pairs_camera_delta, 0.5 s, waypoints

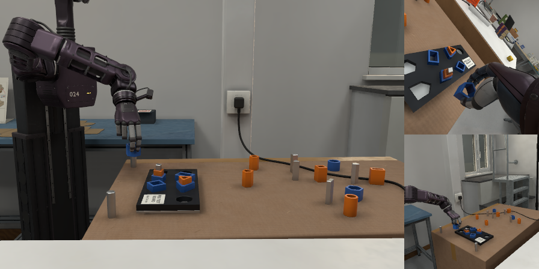R -184 30 964, -1 98 19, 33 18 -93, 31, tips 13 15 104, 20 59 105, 5 59 105, -8 35 48, -18 35 43. Base. Camera 321, 1 -98 -19

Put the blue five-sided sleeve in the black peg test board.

position x=+65 y=+29 z=+53 rotation rx=-0.5 ry=+14.8 rz=+2.9 grip=-15 thumb thumb_x=+1 thumb_y=+8 thumb_z=-1 index index_x=+0 index_y=-4 index_z=-1 middle middle_x=+0 middle_y=-4 middle_z=-1 ring ring_x=+0 ring_y=-1 ring_z=+0 little little_x=+1 little_y=-1 little_z=+1 | base forward=+0 left=+1 turn_left=+0.0
